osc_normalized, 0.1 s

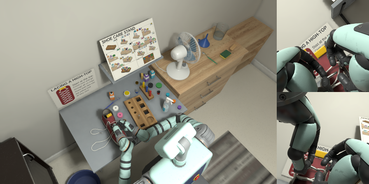R 528 63 142, 69 57 -44, 60 -12 79, 6, tips 14 26 90, 15 53 92, 5 37 61. L 526 85 144, 58 -16 -80, -81 -4 -58, 0, tips 15 -31 90, 16 -44 92, 6 -37 54. Base. Camera -18 365 1505, 42 -36 -83, -62 -78 3

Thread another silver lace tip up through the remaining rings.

[0.028, -0.029, -0.025, 0.016, -0.041, 0.047, 0.84, 0.000, 0.000, 0.000, 0.000, 0.000, 0.000, 0.000, 0.000, 0.000, 0.038, -0.006, -0.045, -0.017, 0.070, -0.033, 1.00, 0.000, 0.000, 0.000, 0.000, 0.000, 0.000, 0.000, 0.000, 0.000, 0.000, 0.000, 0.000]
